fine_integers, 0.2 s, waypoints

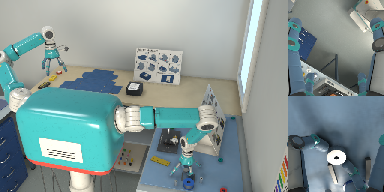R 257 -509 9, -1 1 -100, -82 -57 0, 35, tips 0 -24 112, 96 0 109, 0 24 111, -95 0 110. L 416 308 486, 0 0 -100, 0 -100 0, 126, tips 0 73 123, 73 0 123, 0 -73 123, -73 0 123. Base. Camera -959 -560 1175, 85 20 -49, 23 -97 0
25725,-50864,865,-27788,14575,125,3523,0,-2427,11154,9570,0,10907,0,2437,11092,-9465,0,11000,41599,30761,48629,31402,-18,-38,12610,0,7271,12313,7279,0,12309,0,-7275,12310,-7277,0,12310,0,0,0

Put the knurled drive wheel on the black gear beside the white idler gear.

25719,-50869,869,-27788,14578,124,2545,0,-1900,11099,9669,0,10849,0,1992,11090,-9588,0,10877,41603,30761,48624,31401,-19,-30,12610,0,7273,12311,7281,0,12308,0,-7278,12309,-7279,0,12308,0,0,-4
